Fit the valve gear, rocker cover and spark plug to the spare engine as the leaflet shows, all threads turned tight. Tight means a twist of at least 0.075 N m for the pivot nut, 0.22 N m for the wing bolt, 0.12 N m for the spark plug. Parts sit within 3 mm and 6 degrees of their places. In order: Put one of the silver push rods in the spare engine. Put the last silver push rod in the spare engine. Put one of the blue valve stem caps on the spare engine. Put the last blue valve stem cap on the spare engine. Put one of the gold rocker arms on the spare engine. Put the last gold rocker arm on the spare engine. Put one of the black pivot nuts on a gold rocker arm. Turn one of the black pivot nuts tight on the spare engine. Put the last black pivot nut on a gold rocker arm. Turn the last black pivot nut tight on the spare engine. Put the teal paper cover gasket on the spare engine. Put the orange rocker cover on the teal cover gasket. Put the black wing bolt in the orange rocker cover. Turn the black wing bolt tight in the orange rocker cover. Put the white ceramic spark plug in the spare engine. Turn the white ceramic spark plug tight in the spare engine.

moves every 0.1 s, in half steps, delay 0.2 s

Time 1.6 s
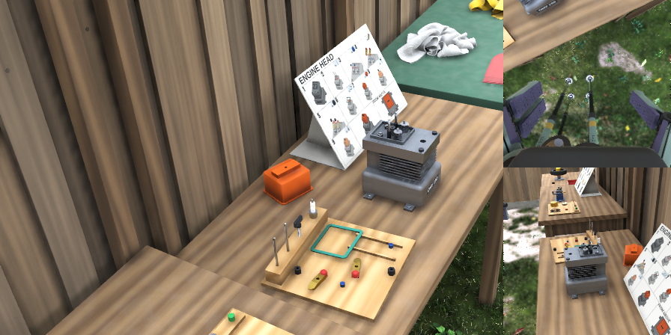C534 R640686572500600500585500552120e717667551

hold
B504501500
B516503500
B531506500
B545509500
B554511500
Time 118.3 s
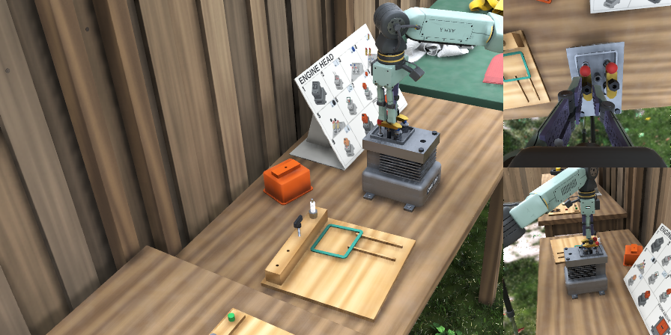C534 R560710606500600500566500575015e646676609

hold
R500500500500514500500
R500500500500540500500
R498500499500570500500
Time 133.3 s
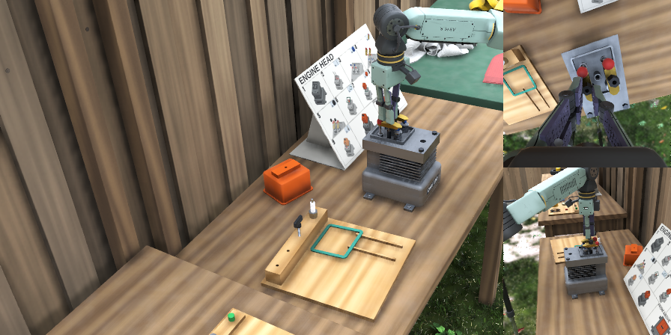C534 R559711606500600500585500553014e647672608

R498500499500622500500e499494497
R497500501500620500500e497502501
R499500502500620500500e497502501
R499500502500620500500e497502501
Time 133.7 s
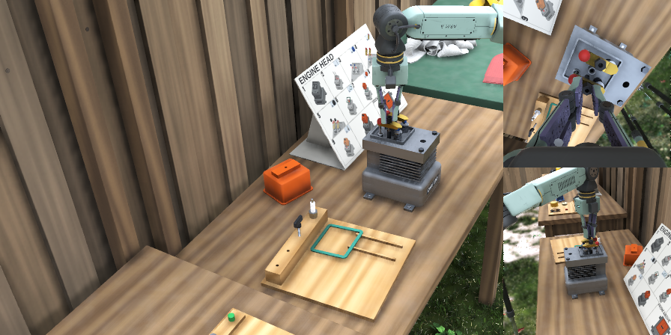C534 R559711606500600500596500473014e648667605

R499500502500620500500e501494498
R499500502500622500500e498498499
R499500502500622500500e499506504
R499500502500622500500e500502500
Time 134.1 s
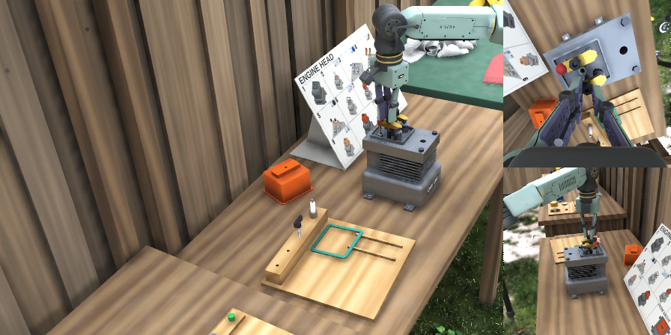C534 R559711606500600500542500409014e647667605

R501500503500622500500e500500500
R501500503500622500500e501494496
R502500501500622500500e500500500
R502500501500622500500e501498498
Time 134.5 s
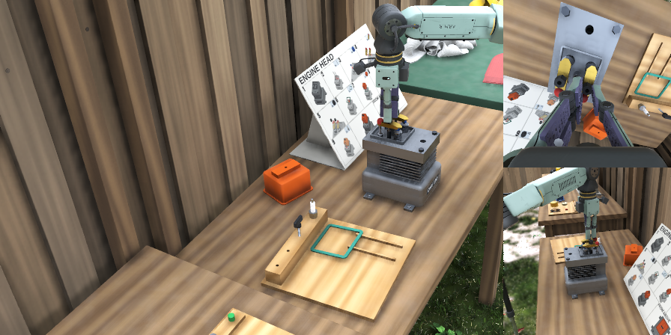C534 R559711606500600500458500409014e647667605

R502500501500620500500e501498498
R502500501500622500500e501506503
R502500501500622500500e502502501
R502500501500622500500e502500501
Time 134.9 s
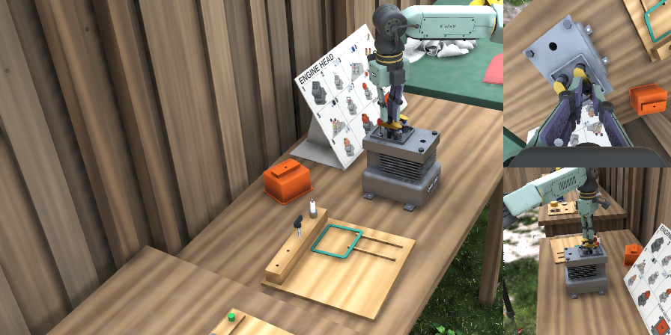C534 R559711607500600500404500473014e648667605

R503500499500620500500e503498499
R503500499500620500500e503494497
R501500498500610500500
R501500498500588500500
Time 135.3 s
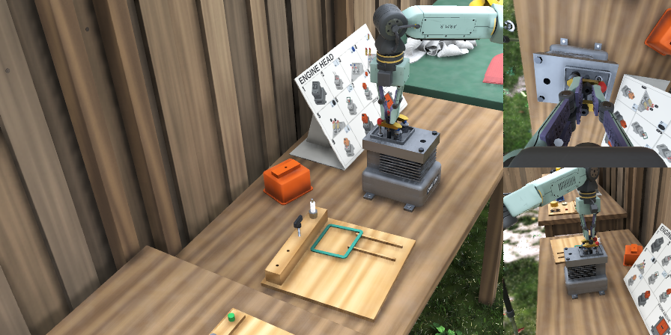C534 R559711607500600500417500556014e648667605

R500500500500558500500
R500500500500528500500
hold
hold
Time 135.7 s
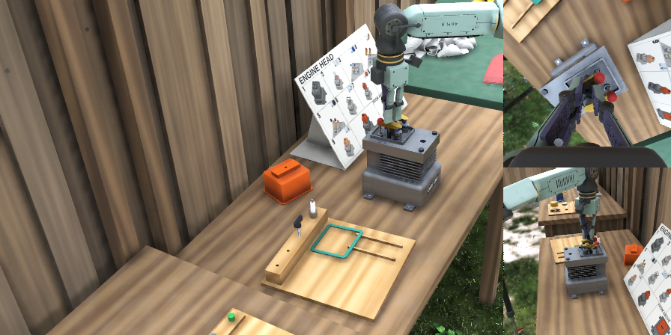C534 R560711606500600500467500595014e649662602

R500500500500500500510
R500500500500500500506
hold
hold
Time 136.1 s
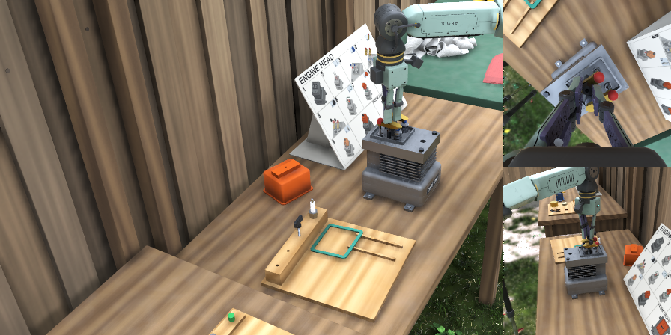C534 R560711606500600500470500596016e649661602

R500500500500496500500
R500500500500476500500e498518510
R498500499500450500500
R497500501500420500500
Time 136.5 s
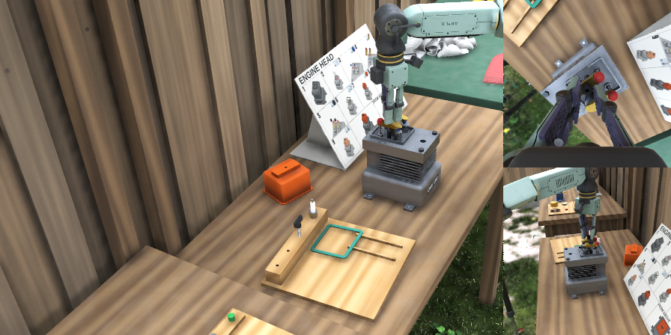C534 R560711606500600500468500595020e649662602

R497500501500396500500
R498500499500388500500
R499500497500384500500e486552525
R499500497500382500500e490532515
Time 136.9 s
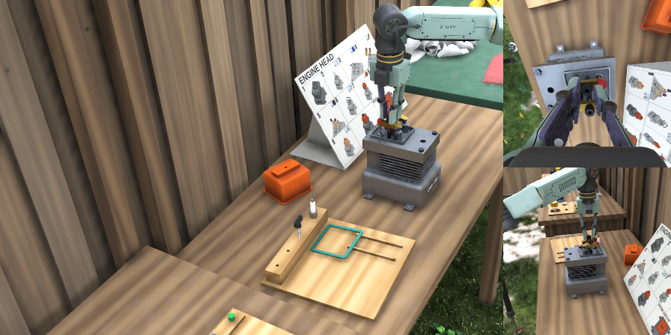C534 R559711606500600500420500560020e648669606

R498502499500382500500e493516508
R500500500500382500500e499502502
R502500501500384500500e499506502
R502500501500384500500e500500500
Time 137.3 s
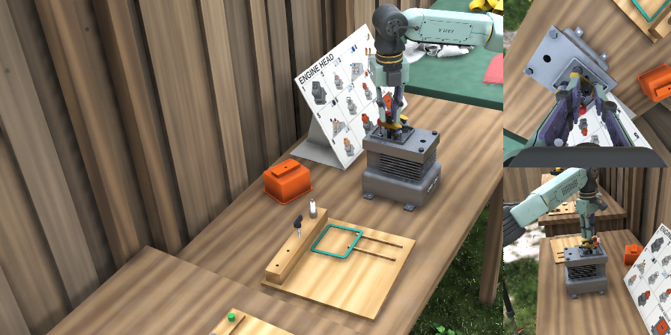C534 R559711606500600500402500480020e646675609

R500500500500384500500e497502501
R500500500500384500500e501492496
R500500500500382500500e499504502
R500500500500382500500e503498499
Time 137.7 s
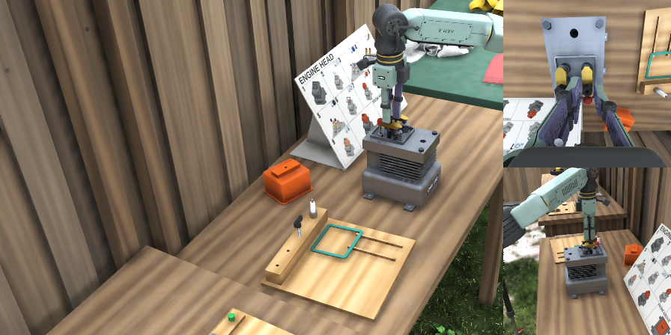C534 R559711606500600500448500414020e645676610

R500500500500382500500e500500500
R500500500500384500500e503494497
R499498497500380500500e499504502
R499500497500382500500e500500500
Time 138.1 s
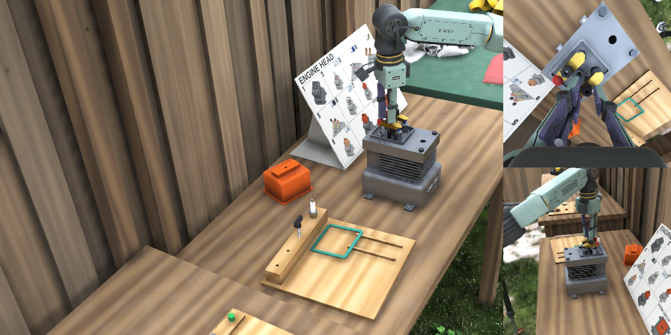C534 R559711606500600500528500404020e646676609

R499500497500386500500e499508504
R500500500500406500500e503494497
R500500500500428500500
R500500500500462500500
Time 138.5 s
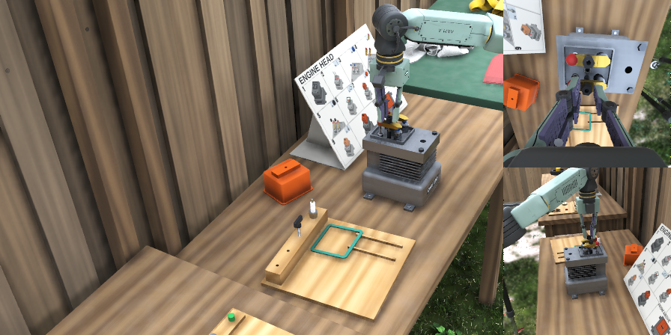C534 R559711606500600500589500455020e645676610

hold
R500500500500498500500
hold
hold
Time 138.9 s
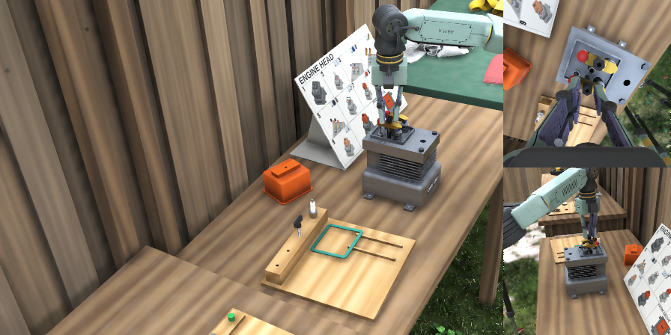C534 R559711606500600500598500478020e645676610

R500500500500500500480
hold
hold
hold
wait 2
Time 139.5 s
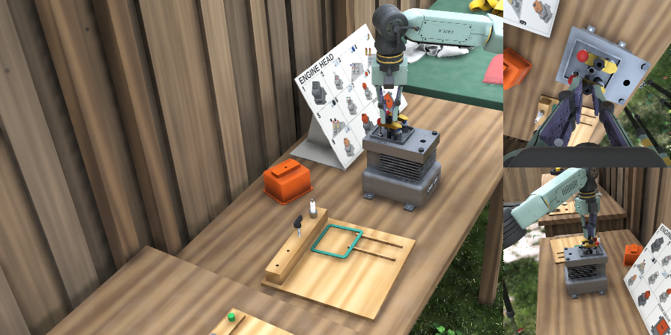C534 R559711606500600500598500478014e645676610

R500500500500504500500
R500500500500524500500e507484494
R500500500500550500500
R500500500500580500500
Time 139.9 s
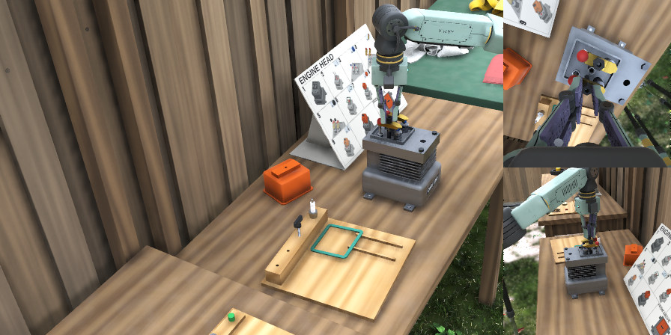C534 R559711606500600500597500477014e645676610

R500500500500602500500
R499500502500614500500e506470485
R499500502500614500500e502482490
R499500502500618500500e500500500
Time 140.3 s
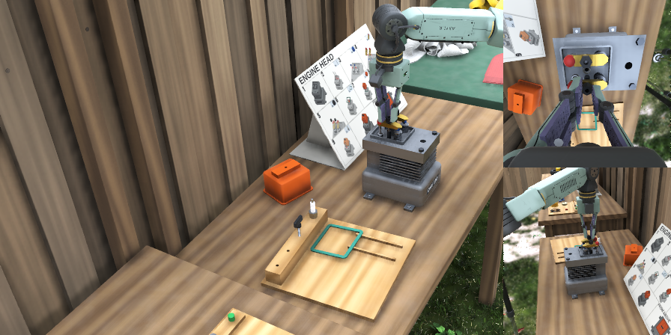C534 R559711606500600500573500431014e647669607

R499500502500618500500e501494496
R499500502500618500500e500500500
R499500502500618500500e501496498
R501500503500616500500e500500500
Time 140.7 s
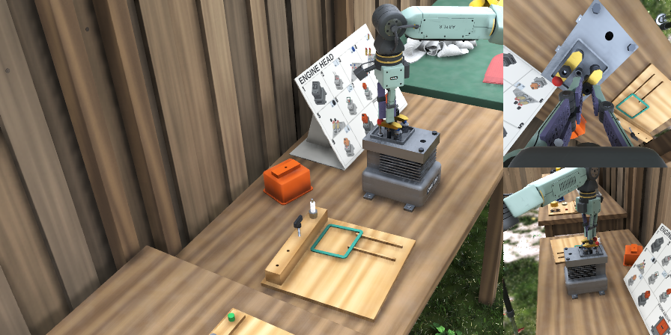C534 R559711606500600500499500400014e647667605

R502500501500618500500e502502501
R502500501500614500500e501498498
R502500501500616500500e499504502
R502500501500618500500e500500500
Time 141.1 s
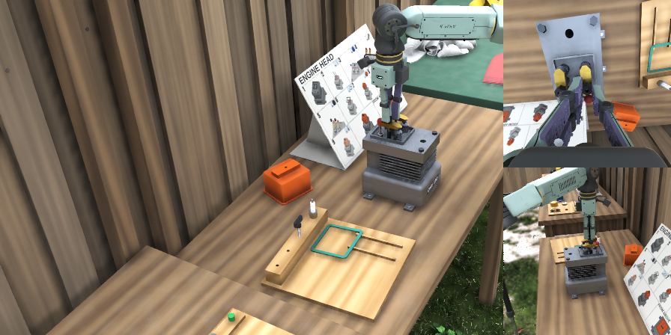C534 R559711607500600500425500434014e648667605

R502500501500618500500e500502500
R502500501500618500500e500502500
R502500501500618500500e501498498
R502500501500618500500e501494498
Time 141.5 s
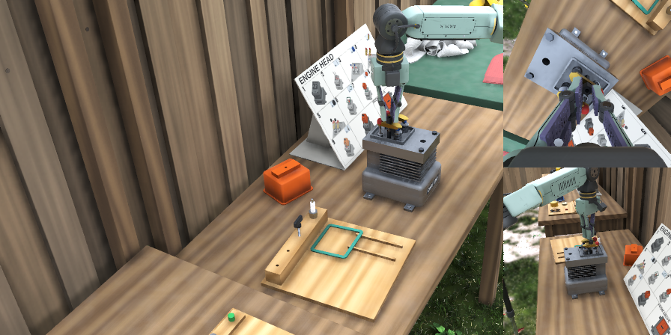C534 R559711607500600500401500510014e648667605

R503500499500614500500e501492496
R501500498500594500500
R500500500500570500500
R500500500500540500500
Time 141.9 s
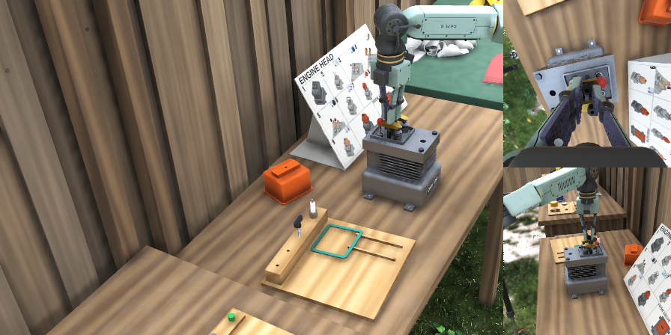C534 R559711606500600500440500580014e648667605

hold
R500500500500504500500
hold
hold
